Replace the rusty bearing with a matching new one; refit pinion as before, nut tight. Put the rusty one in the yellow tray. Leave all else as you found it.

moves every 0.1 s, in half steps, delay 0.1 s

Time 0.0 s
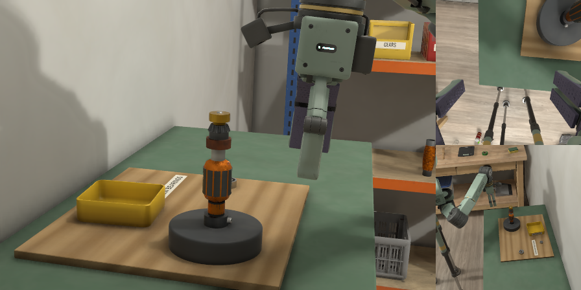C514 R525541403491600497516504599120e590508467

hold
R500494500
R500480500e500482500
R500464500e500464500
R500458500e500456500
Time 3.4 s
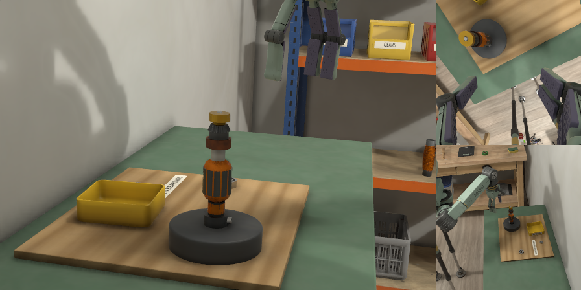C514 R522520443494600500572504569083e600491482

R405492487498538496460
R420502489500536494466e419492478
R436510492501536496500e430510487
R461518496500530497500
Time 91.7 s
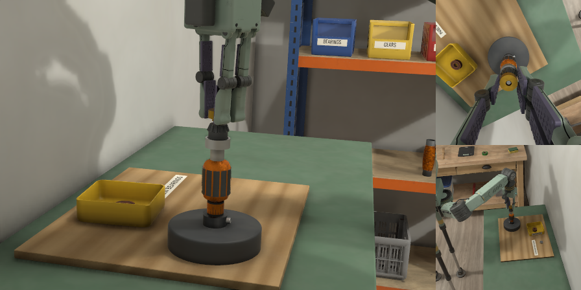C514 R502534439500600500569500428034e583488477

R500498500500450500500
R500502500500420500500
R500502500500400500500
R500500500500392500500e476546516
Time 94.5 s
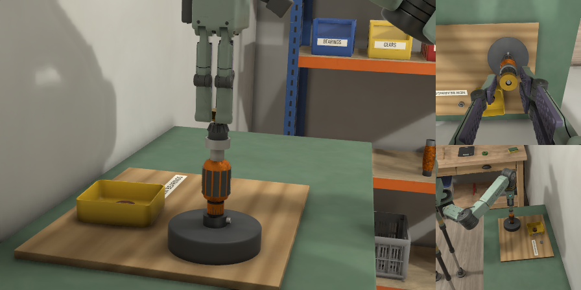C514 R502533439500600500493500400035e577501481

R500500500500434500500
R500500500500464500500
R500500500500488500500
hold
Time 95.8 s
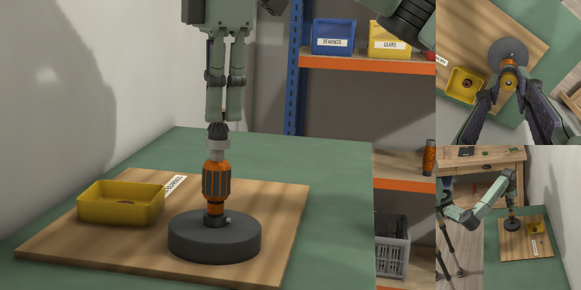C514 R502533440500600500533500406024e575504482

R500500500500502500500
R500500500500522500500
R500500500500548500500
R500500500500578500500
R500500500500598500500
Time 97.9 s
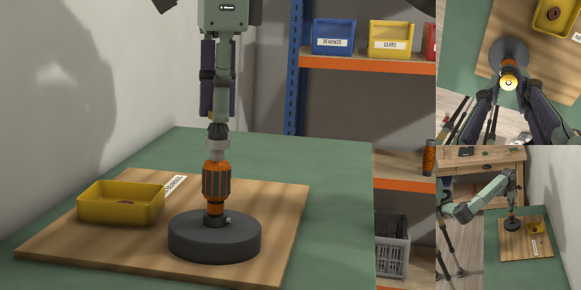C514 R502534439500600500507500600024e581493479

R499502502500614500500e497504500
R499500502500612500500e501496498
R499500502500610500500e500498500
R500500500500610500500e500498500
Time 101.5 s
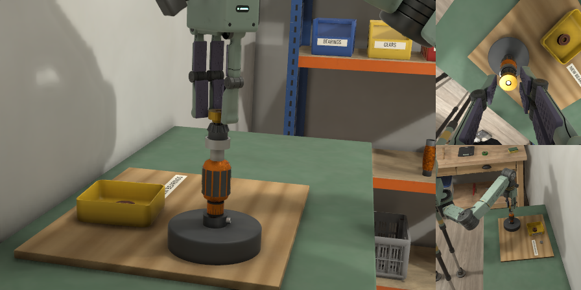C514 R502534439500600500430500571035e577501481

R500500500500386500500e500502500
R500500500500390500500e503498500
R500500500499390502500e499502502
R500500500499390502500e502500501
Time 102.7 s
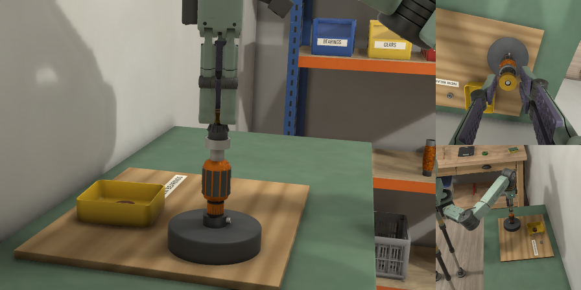C514 R502534439500600500511500401035e576502482

R500500500500466500500
hold
hold
R500498500500500500500
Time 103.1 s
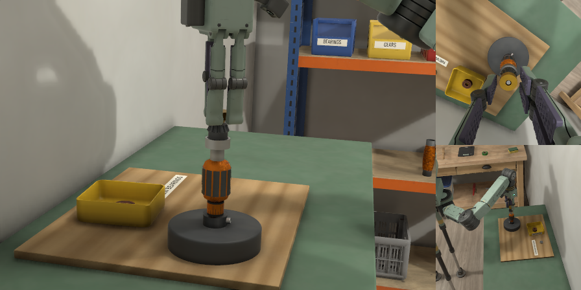C514 R502534439500600500533500405035e576503482

hold
R500500500500500500484
hold
hold
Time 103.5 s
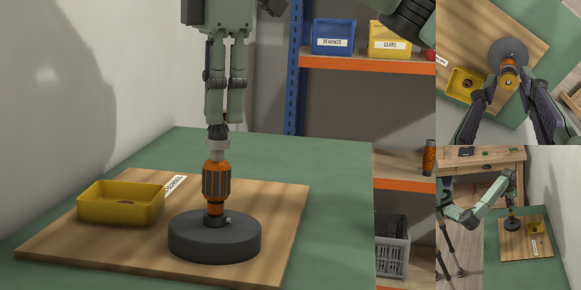C514 R502534439500600500533500406033e576503482

hold
hold
hold
hold
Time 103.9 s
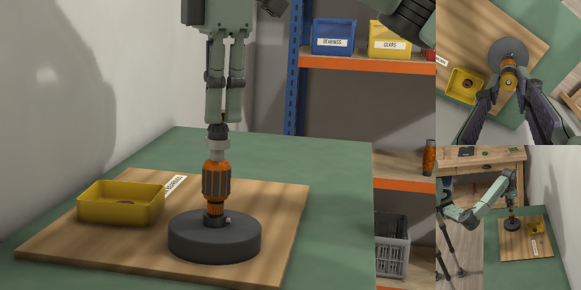C514 R502534439500600500533500405024e576503482

hold
R500500500500504500500
R500500500500524500500
R500500500500548500500
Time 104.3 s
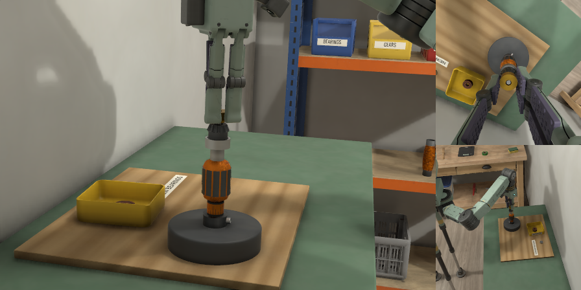C514 R502534439500600500530500405024e576503482

R500500500500576500500e517468493
R500500500500598500500
R500500500500608500500
R500500500500610500500
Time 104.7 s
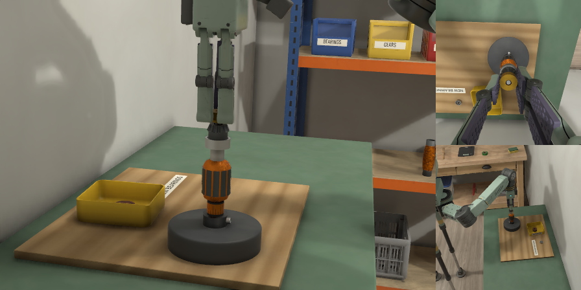C514 R502534440500600500459500409024e580495480

R500500500500610500500e508482494
R500500500500610500500e500502500
R500500500500612500500e500500500
R498500499500612500500e500496497
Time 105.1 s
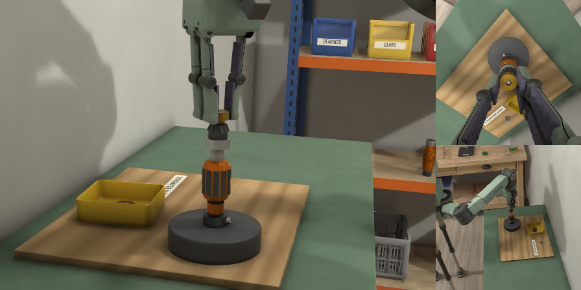C514 R502534440500600500405500469024e581493479

R498500499500610500500e503494497
R498500499500610500500e497502500
R498500499500612500500e497502500
R498500499498612499500e497502500
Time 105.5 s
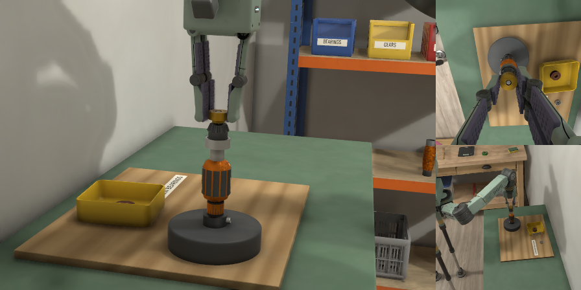C514 R502534439500600500412500548024e581492479

R498500499498612499500e496504502
R498500499500610500500e498498499
R497500500500610500500e496506502
R497500500500612500500e501496498
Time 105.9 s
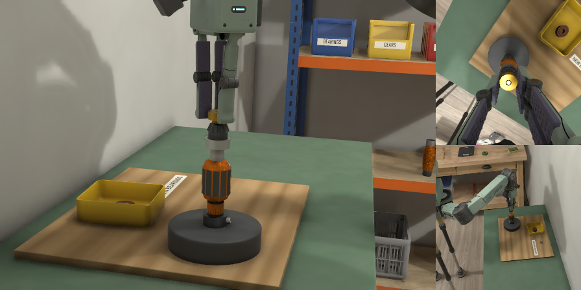C514 R502534439500600500467500594024e581492479

R497500500500612500500e501498498
R499500502500610500500e501498498
R499500502500610500500e499502502
R499500502500608500500e497506503
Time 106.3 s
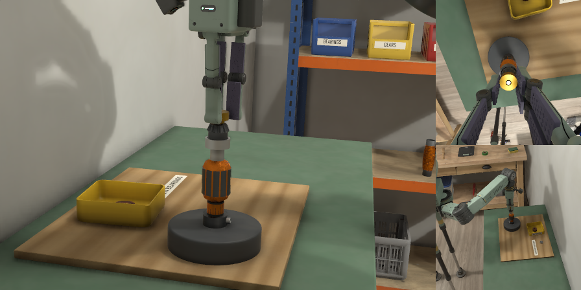C514 R502534439500600500557500582024e581492479

R499500502500610500500e500500500
R499500502500612500500e497504500
R499500502501612498500e503494497
R499500502501612498500e498498499
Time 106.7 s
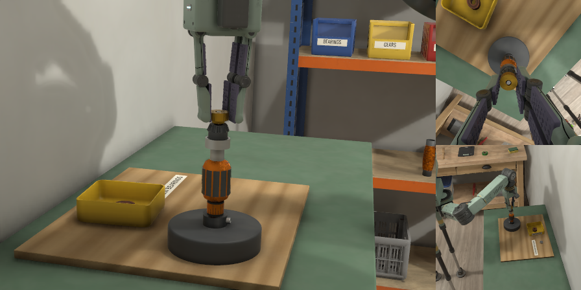C514 R502534439500600500599500514024e581492479

R500500500500612500500
R500500500500606500500e511476491
R500500500501588498500e503494497
R500500500501564498500e497504500
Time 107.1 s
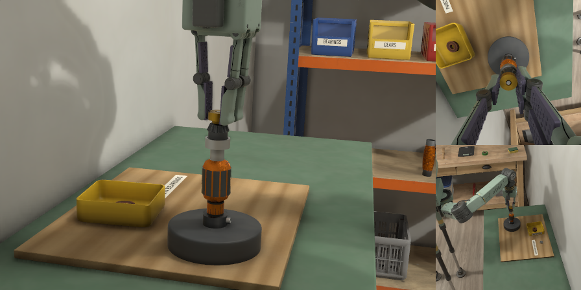C514 R502534439500600500581500441024e582490478

R500500500500534500500
hold
hold
R500500500500500500511
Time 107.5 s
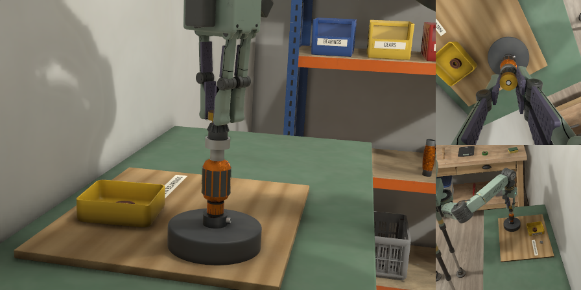C514 R502534439500600500571500430024e582490478

hold
hold
hold
R500500500500496500500
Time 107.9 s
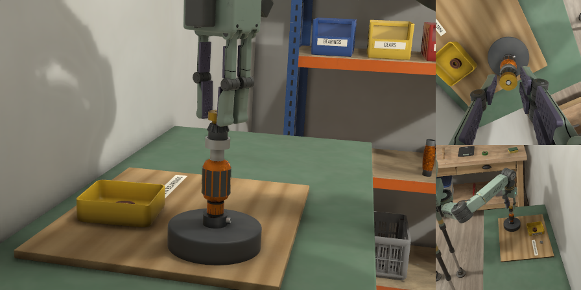C514 R502534439500600500571500430035e582490478

R500500500500476500500
R500500500500452500500
R500500500500422500500
R500500500500400500500
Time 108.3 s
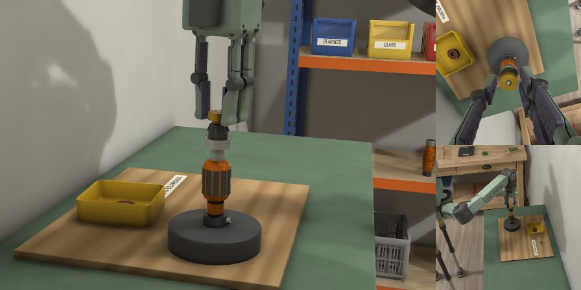C514 R502534439500600500591500458035e580494479

R500500500500390500500e477548514
R500500500500390500500
R500502500500388500500e490518505
R500502500500388500500
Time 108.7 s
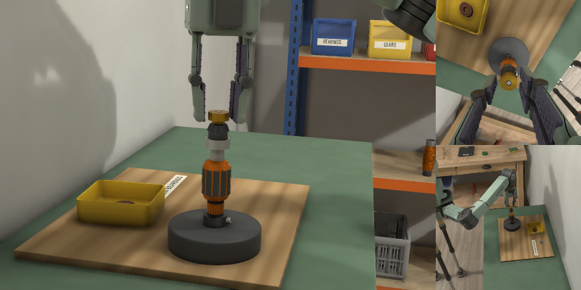C514 R502534439500600500592500538035e577501482

R500500500500388500500e501496498
R500500500500388500500e504492498
R500498500500390500500e504492498
R500500500500390500500e500500500
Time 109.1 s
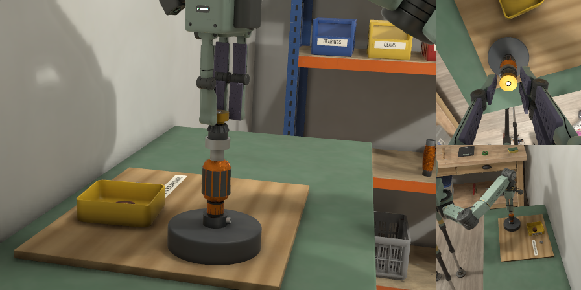C514 R502534439500600500533500594035e577501481

R500500500500390500500e503498500
R500500500499390502500e499504502
R500500500499390502500e502500501
R500500500500388500500e499504502
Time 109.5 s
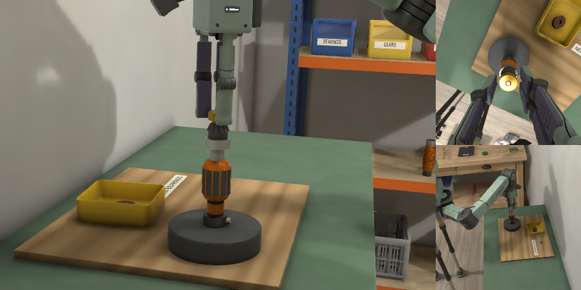C514 R502534439500600500453500588035e577501482

R500500500500388500500e503498500
R500500500500390500500e500502500
R502500501500390500500e500500500
R500500500500386500500e499504502
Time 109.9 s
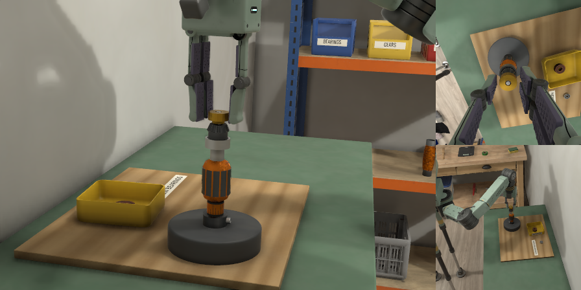C514 R502534439500600500406500535035e577501481

R500500500500386500500e500498500
R500500500499388502500e504492498
R500500500499390502500e503498500
R500500500500390500500e500500500
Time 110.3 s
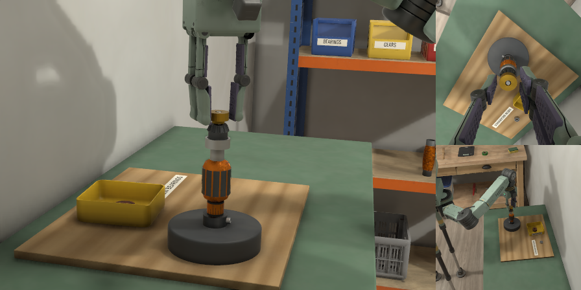C514 R502534439500600500417500445035e577501482

R498500499500388500500e497502500
R500500500500388500500e500500500
R500500500500390500500e500502500
R500500500500394500500
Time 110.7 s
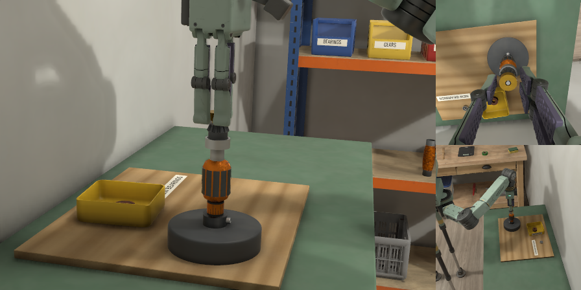C514 R502534439500600500486500401035e577501481

R500500500500412500500
R500500500499436502500
R500500500500466500500
R500500500500488500500
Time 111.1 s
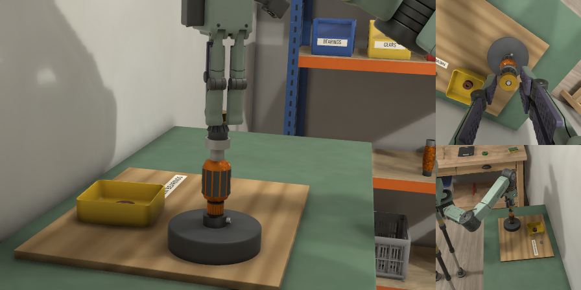C514 R502534439500600500534500406035e574506482

hold
hold
R500500500500500500484
hold
hold
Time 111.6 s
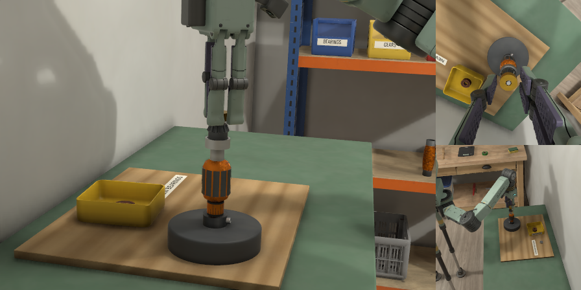C514 R502534439500600500535500406032e574506482

hold
hold
hold
R500500500500504500500
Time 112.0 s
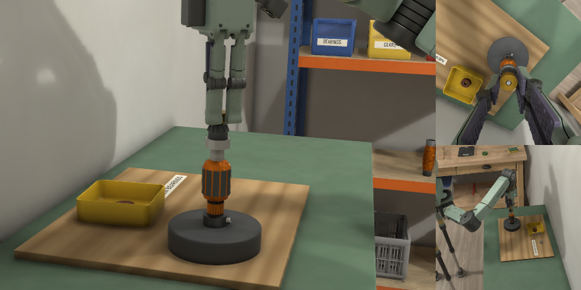C514 R502534439500600500535500406024e574506482

R500500500500524500500
R500500500500548500500
R500500500500578500500e517464493
R500500500501600498500
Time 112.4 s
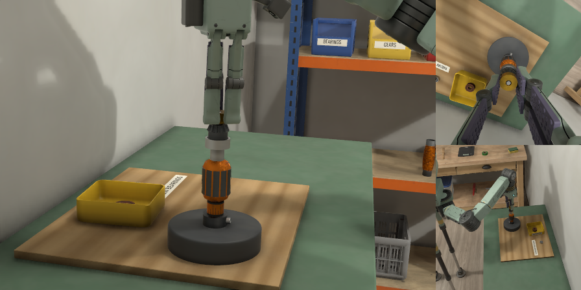C514 R502534439500600500511500401024e576502482

R500500500501610498500
R500500500500610500500
R500500500500612500500
R500500500500612500500e509478492
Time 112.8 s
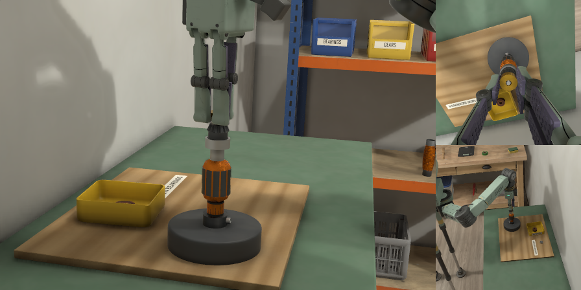C514 R502534440500600500435500424024e581494479

R500500500500610500500e503492497
R500500500501612498500e498498499
R498500499501610498500e496504502
R498500499500610500500e498500499
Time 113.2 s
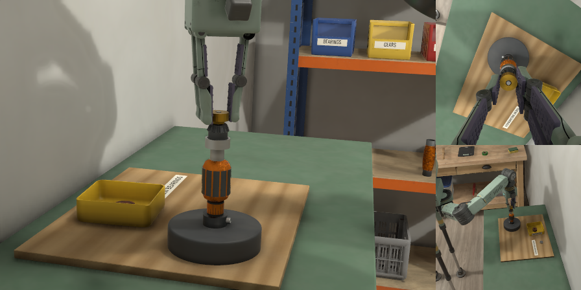C514 R502534439500600500400500498024e581493479

R498500499500610500500e501496498
R500500500500610500500e503494497
R500500500500612500500e499502502
R500500500500612500500e497502500
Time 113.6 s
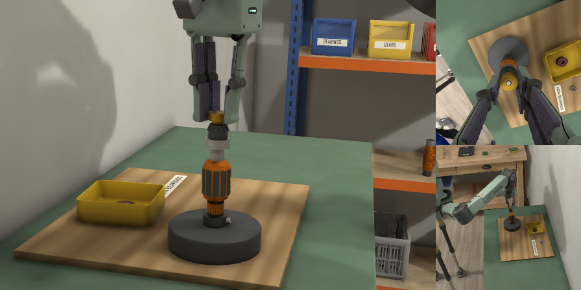C514 R502534439500600500430500572024e581492479

R497500500500612500500e497502500
R499500502498610499500e497504500
R499500502500610500500e500500500
R500500500500610500500e499504502
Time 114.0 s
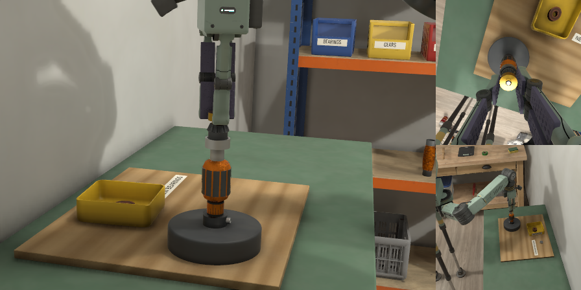C514 R502534439500600500507500600024e581493479

R500500500500612500500e501494498
R499500502500612500500e500498500
R499500502500612500500e501498498
R499500502500612500500e498500499
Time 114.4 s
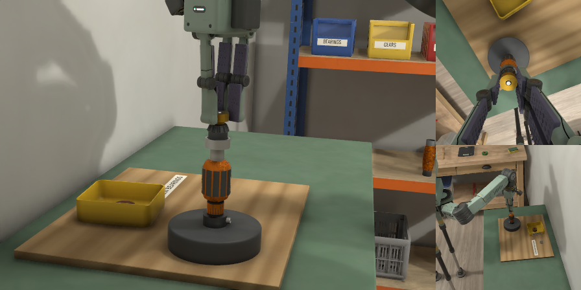C514 R502534439500600500579500562024e581492479

R500500500500610500500e499504502
R500500500500612500500e498498499
R500500500500612500500e500496497
R500500500500606500500e503494497
